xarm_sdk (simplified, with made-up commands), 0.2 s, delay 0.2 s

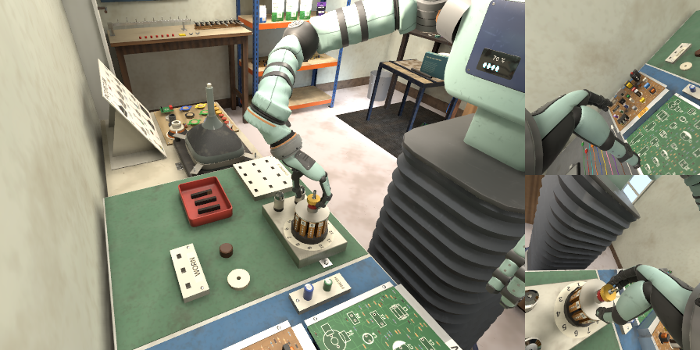R 400 -117 129, -1 0 -100, -57 82 1, 37, tips 13 18 104, 22 68 106, 6 66 106. L 395 244 317, 0 0 -100, -100 0 0, 81, tips 13 10 103, 18 -89 104, 3 -90 105. Base. Camera 715 300 562, -36 -72 -59, -90 43 2
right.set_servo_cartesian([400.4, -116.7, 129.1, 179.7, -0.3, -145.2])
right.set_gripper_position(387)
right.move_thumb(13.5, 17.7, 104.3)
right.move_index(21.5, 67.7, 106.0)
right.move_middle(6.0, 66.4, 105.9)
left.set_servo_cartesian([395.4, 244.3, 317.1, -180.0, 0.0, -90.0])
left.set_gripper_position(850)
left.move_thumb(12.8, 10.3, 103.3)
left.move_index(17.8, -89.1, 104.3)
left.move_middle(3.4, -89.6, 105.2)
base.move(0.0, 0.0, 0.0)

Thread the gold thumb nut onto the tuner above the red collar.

right.set_servo_cartesian([391.1, -91.0, 128.4, 180.0, -0.1, -145.5])
right.set_gripper_position(321)
right.move_thumb(13.5, 17.6, 104.3)
right.move_index(20.2, 60.6, 104.7)
right.move_middle(5.1, 61.4, 105.1)
left.set_servo_cartesian([397.7, 244.2, 316.2, -180.1, 0.0, -90.0])
base.move(0.3, -0.1, 0.0)
